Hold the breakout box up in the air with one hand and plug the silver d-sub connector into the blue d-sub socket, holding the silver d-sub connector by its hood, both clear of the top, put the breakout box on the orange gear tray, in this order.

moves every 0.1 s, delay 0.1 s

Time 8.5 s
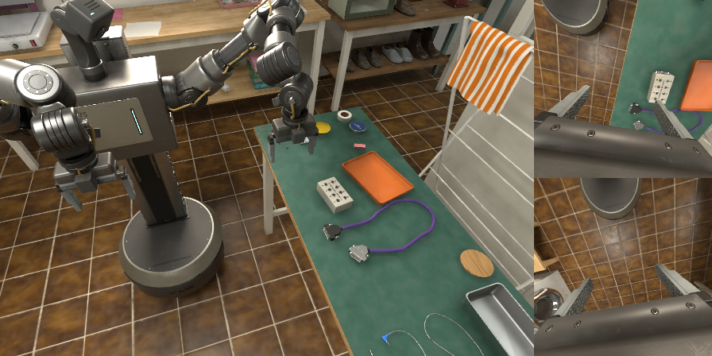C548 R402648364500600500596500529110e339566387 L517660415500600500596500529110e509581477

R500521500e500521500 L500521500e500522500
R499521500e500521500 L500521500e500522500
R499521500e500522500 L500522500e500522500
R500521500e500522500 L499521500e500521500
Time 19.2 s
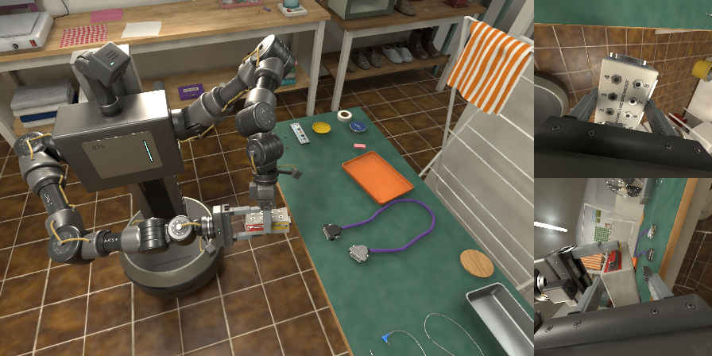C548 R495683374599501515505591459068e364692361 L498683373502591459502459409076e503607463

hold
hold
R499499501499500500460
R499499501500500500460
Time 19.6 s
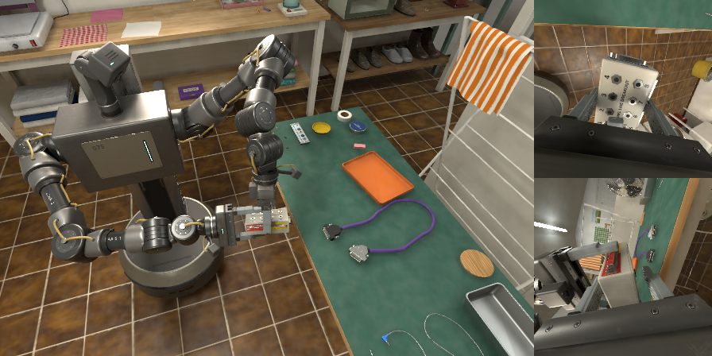C548 R496683375599501515505591459068e365692362 L498683372502591459502459409076e503607463

R500499500500500500460
R500500500500500500460
R500500500500500500460
R499501500500500500490
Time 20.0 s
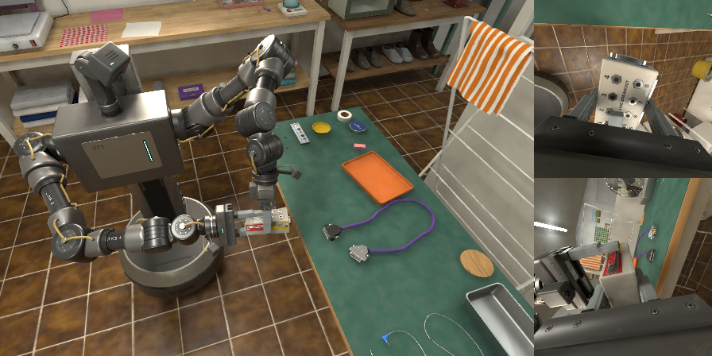C548 R496683375599501515505591459041e365692362 L498683372502591459502459409076e503607463

R499500500500500500490
R499500500500500500490
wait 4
L499499501500500500524
hold
hold
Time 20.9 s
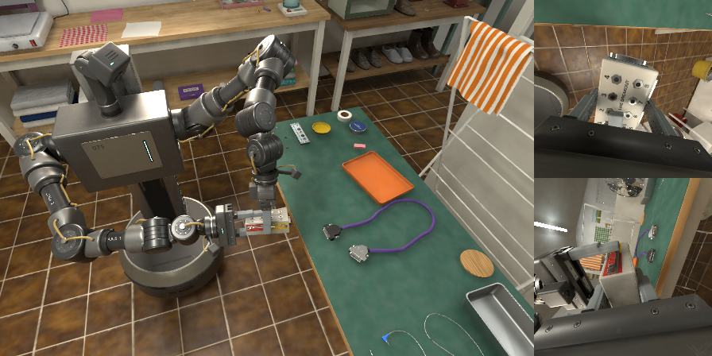C548 R496683375599501515505591459041e365692362 L498684372502591459502459409076e503607463

hold
R500497501
L500500500
L500497501
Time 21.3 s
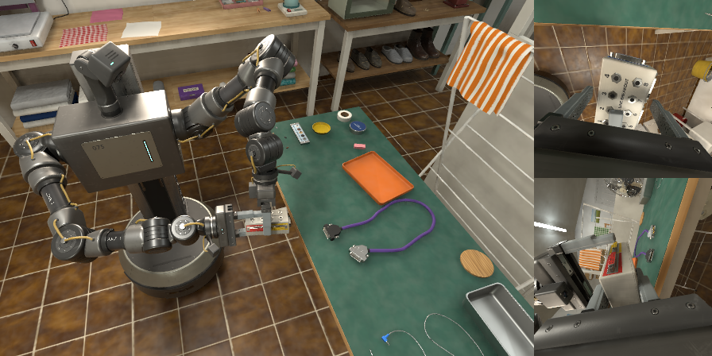C548 R496683375599501515505591459041e365692362 L498683373502591459502459409100e503607463

L500492504
L501484507
L503475510500499500500
L512472510501498501500
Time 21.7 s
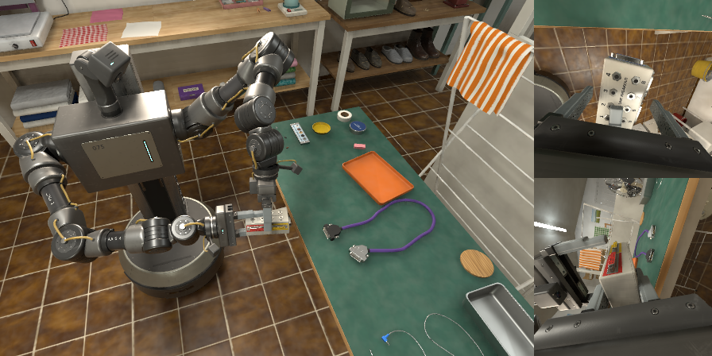C548 R496683375599501515505591459041e365692362 L499679374502591459502459409100e502606465

L524474506502496502500
R500499500503500500500 L538481499502493504468
R500500499508500501500 L550489493503490505500
R500499500518500502500 L555500489503488505500
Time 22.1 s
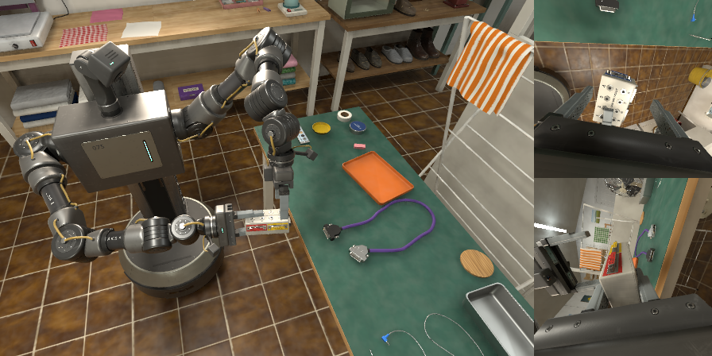C548 R496683375599501515504592462041e365692362 L510669376501592461511461408100e500604468

R500499500529500503500 L557509487503485505500
R500499500539500505500 L555520488502481506500
R500499500548501507500 L555528489502478506500
R500499500552501508500 L552534489502477506500
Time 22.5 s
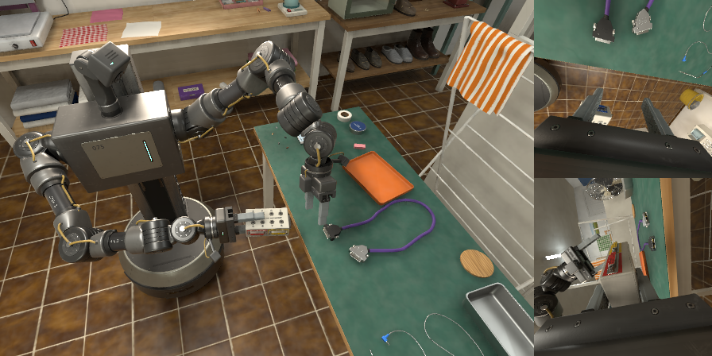C548 R496683374599501515498600507041e366697365 L534674371501594466535467412068e502608456

R500499501553500507500 L550537489503477505500
R499499500553500507500e508517515 L547539490503479505500
R499499501554501507500e505510509 L544540490504484506500
R500499500553501507500e502504504 L538539491505490506500
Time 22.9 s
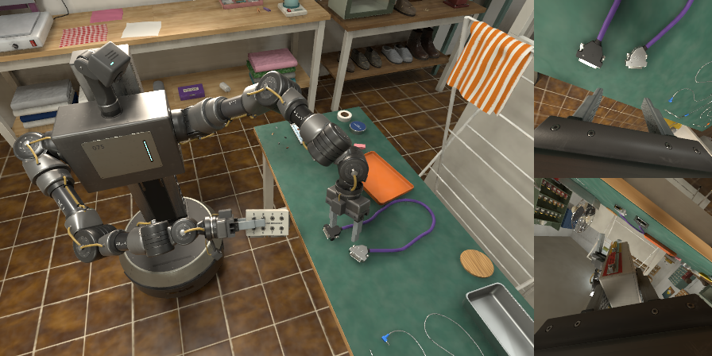C548 R496683374599501515488566575041e370706371 L554689367503596471563476426068e507621440

R500498501554500507500e501501501 L531536492506495505500
R499499500554500507500e499499499 L522528494505498504500e500549466
R499498501554500508500e500498499 L513519497503499503500
R499498501553500507500e500499499 L506509499501500502500
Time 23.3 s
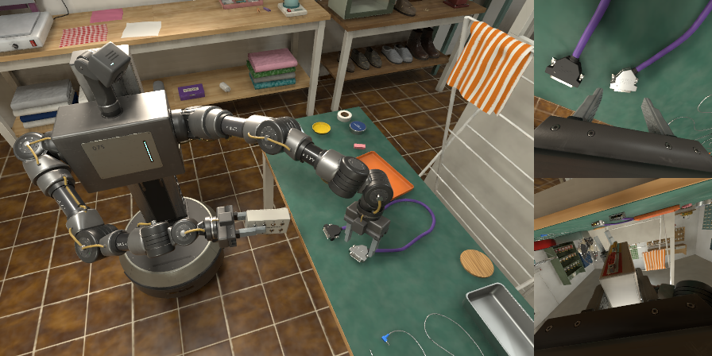C548 R496684374599501515485493599041e370706372 L566703364497598479569487429068e507642421

R499498502554501507500e500501500 L502503500
R499499500551501507500e500501500
R499498500546500506500e501501501 L500499500500500499500
R499498500535500505500e501501502
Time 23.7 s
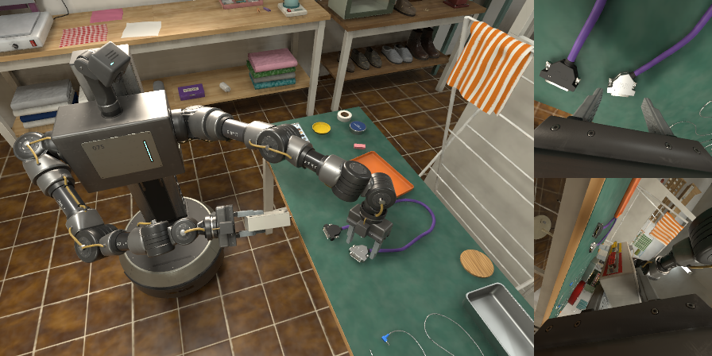C548 R496683375599501515491426567041e370706371 L567705364495598479569488429068e508648419

R499499500524500503500e500500500
R499499500514500502500
L499500500
R500498501
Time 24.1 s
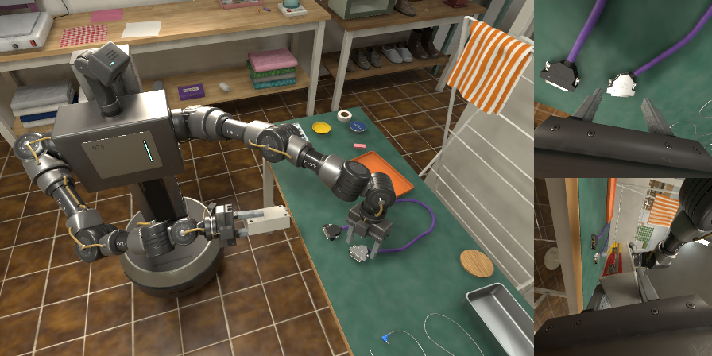C548 R496683374599501515495409541041e370706372 L567705364496598479569488429068e508648419

R500499501500500499500
hold
R499499500
hold
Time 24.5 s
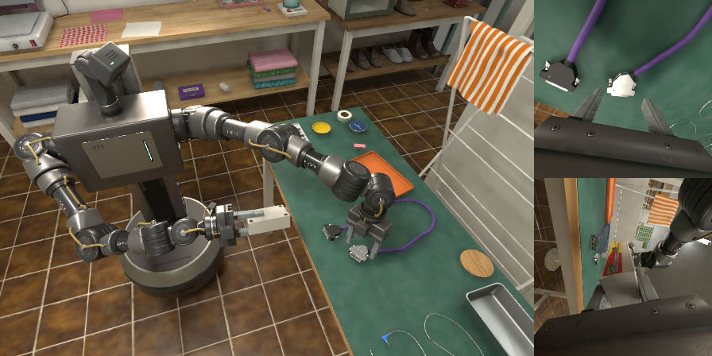C548 R496683375599501515495409541041e370707372 L567705364496598479569488429068e508648419

hold
R499497500 L499498500
hold
hold
R499499501
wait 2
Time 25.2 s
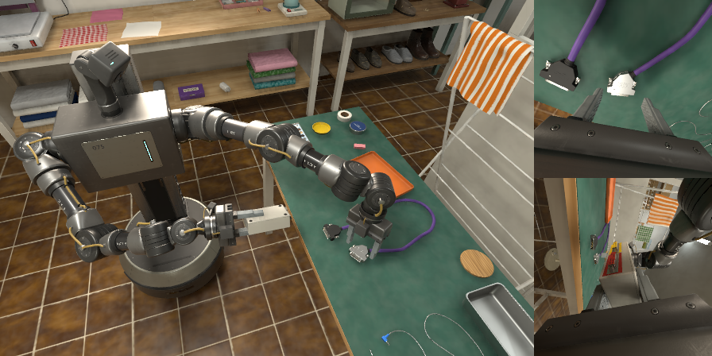C548 R496683375599501515495409541041e370706372 L567704364496598479569488429068e507648419

L499501501501499501500
L498504500
L498508499e502499502
L498511499501499501500e503498504
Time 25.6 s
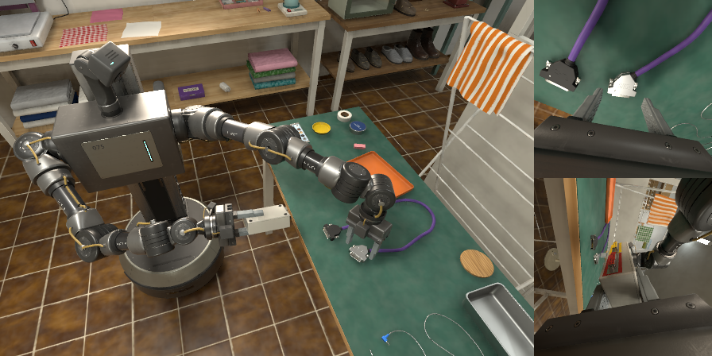C548 R496683375599501515495409541041e370706372 L567706364495598480570489429068e507649418

L499513500e504501504
L499514500e503501504
L499511500e503500503
L499506501e502500502
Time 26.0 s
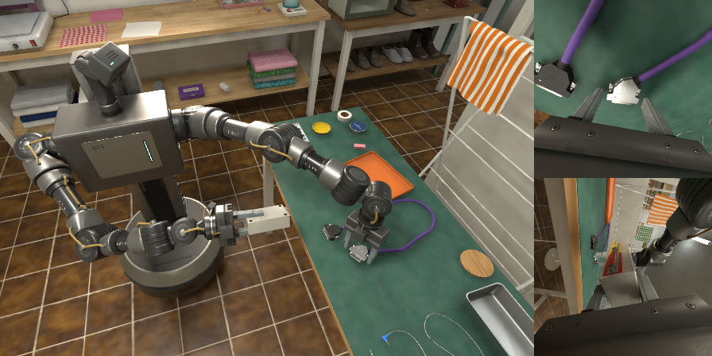C548 R496683375599501515495409541041e370707372 L566712363494598481571491430068e509649419

Le501500501
hold
hold
L500499500500500500485
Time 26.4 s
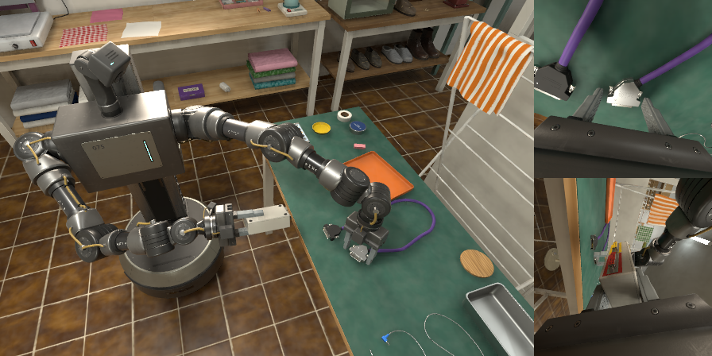C548 R496683375599501515495409541041e370707372 L566713363495598481571490430068e509649420

hold
hold
L499500500
hold
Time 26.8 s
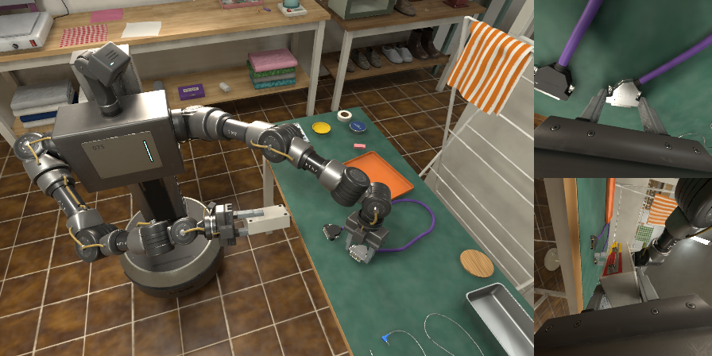C548 R496683375599501515495409541041e370707372 L567713363495598481571490430055e509649420

L498500501501500501500
L497500502
L495501504502500502500
L494501506503500503500e501496503
L493501507504500503500e502496502
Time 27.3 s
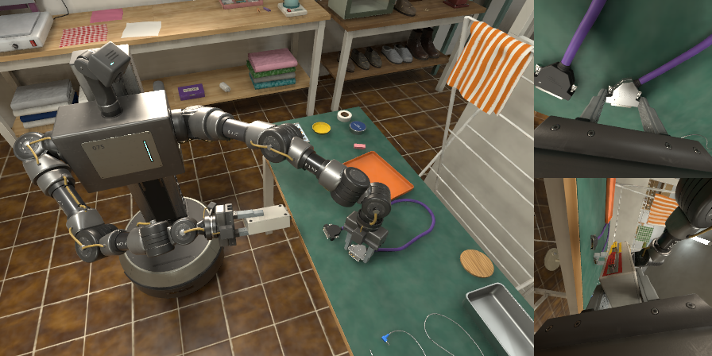C548 R496683375599501515495409541041e370707372 L565713364493598482571493430055e509649420

L493501508503500503500
L494501506502500503500
L496501504502500502500
hold
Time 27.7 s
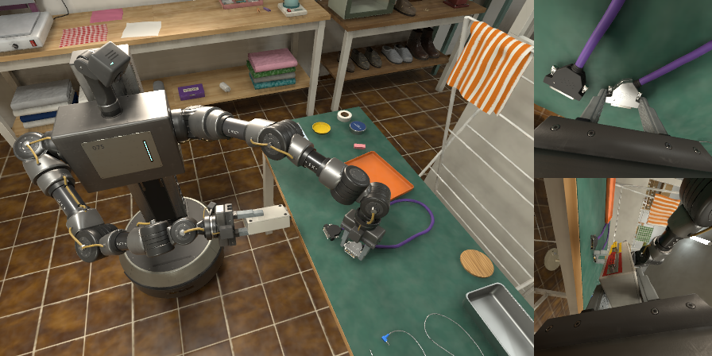C548 R496683375599501515495409541041e370706372 L563713367489598487571499429055e509647421

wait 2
L499500500500500500490
L499500500500500500490
L500500500500500500490
hold
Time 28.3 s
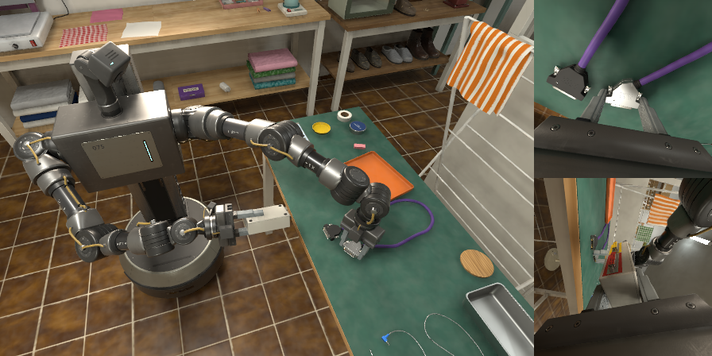C548 R496683375599501515495409541041e370706372 L563713367488598488571500429055e509647420

hold
hold
R499499499501503499500e497501498 L499497501498502499500
R499499498502506499500e497504499 L497492502496505498500
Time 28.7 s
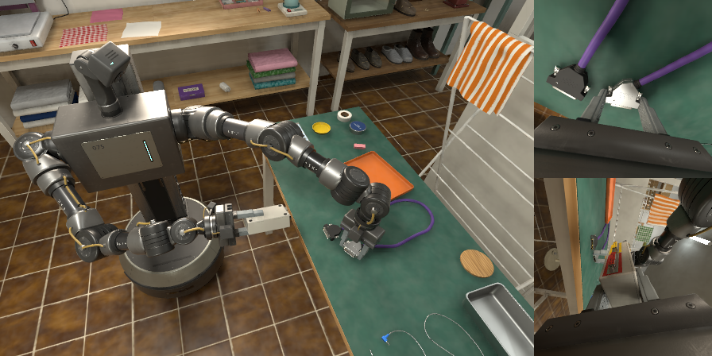C548 R496683375599501515495409541041e370706372 L563713367488598488571500429054e509648420

R499498498504509498500e496508501 L495482504494510496500
R498497498505513497500 L492474506491515494500
R497497496506515496500 L490467507489519492500
R497497497506515496500e501516511 L487465507488521491500
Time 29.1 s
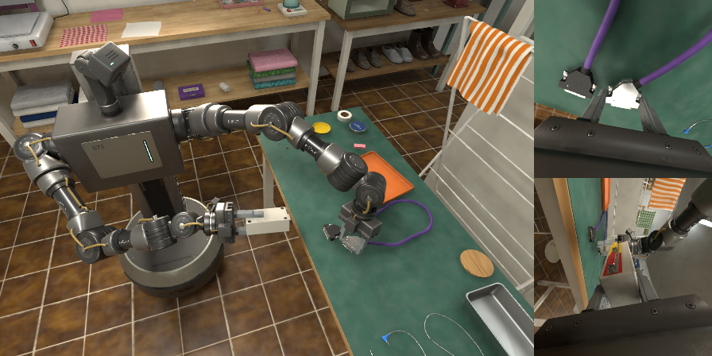C548 R496682373600498499499407536041e369710372 L560706369491597479558488419054e509635428

R498498498505512497500e500508505 L481466506490522491500
R498499499503507497500 L473469504492522493500
R498499499501503498500 L465472502496521496500
L458475500498520498500
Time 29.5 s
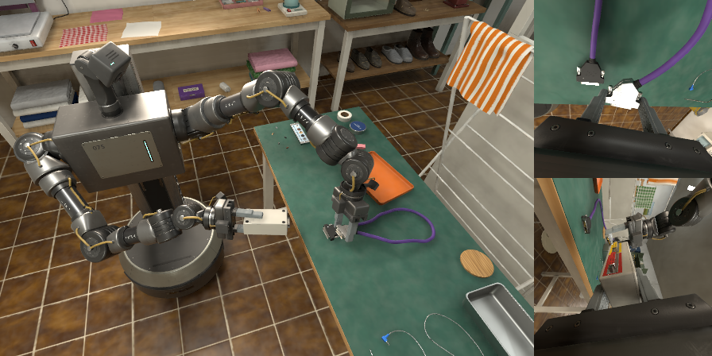C548 R495682372599495485500405531041e369714375 L552693371494594468528471409054e506619442

L454478500499519499500e486477512
L455480500500517500500e491483513
L458483500500514501500e495489512
L462487500500512501500e497492511
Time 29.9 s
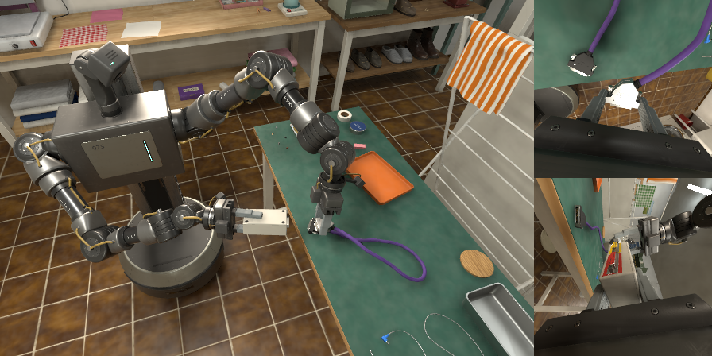C548 R495682372599495484500405531041e369715376 L534684371487594469503470405054e500609448

L469492501500507500500e499496510
L477496501500503500500e501498508
L484498501e502500506
L491498500e502501504
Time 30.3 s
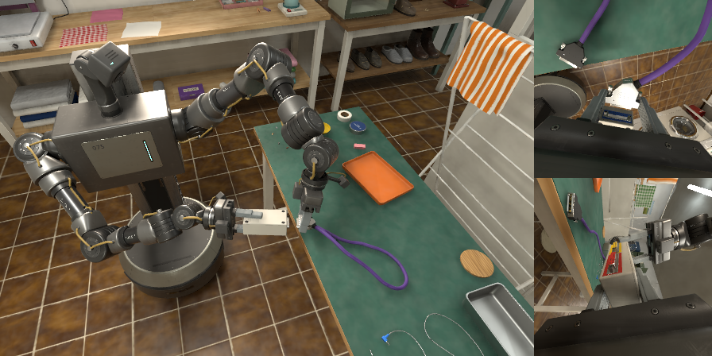C548 R495682372599495484500405531041e369715376 L522682371483594471495470405054e500607452

L495499500
hold
hold
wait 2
L498499501499501499500
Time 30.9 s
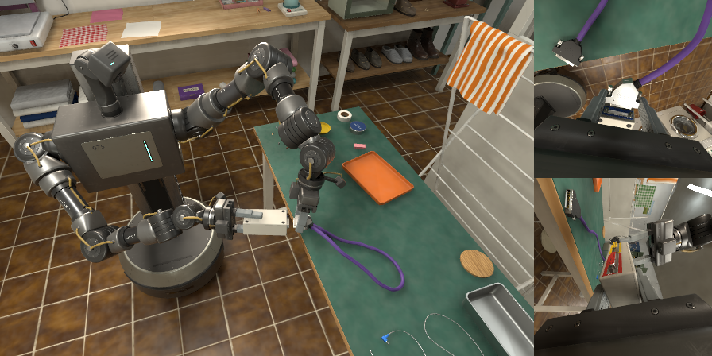C548 R495682372599495484500405531041e369715376 L520682371483594471495470405054e500607453

L496499502
L495499502e505503505
L495499501e506505503
L496500500e505504502
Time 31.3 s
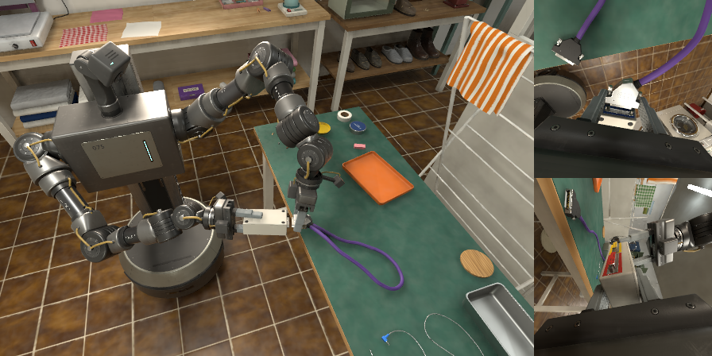C548 R495682372599495484500405531041e369715376 L519682371484594470494469405054e501607454

L497500500e503502501
L496499501e503502502
L495499501e502502503
R501498500 L494499501e501501502
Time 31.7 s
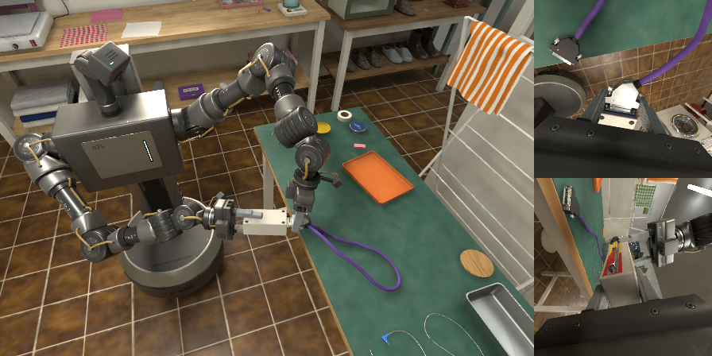C548 R495682372599495484500405531041e369715376 L517682372484594470494469405054e503609455

R503498500 L493499500
R506498500 L491499501
R508498500e506493501 L489499501500501502500
R509498500e506490499 L486499501
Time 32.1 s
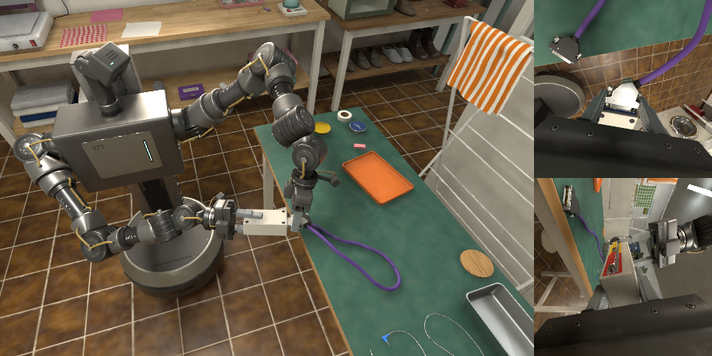C548 R495682372599495485500405531041e369715376 L517682372486594470495469405054e503609456

R510498500e507489499 L485500501
R509498500e507491501 L486500500
R507498500500500500490e506494502 L489499500
R503498501500500500490e502495499 L494499500500502502500
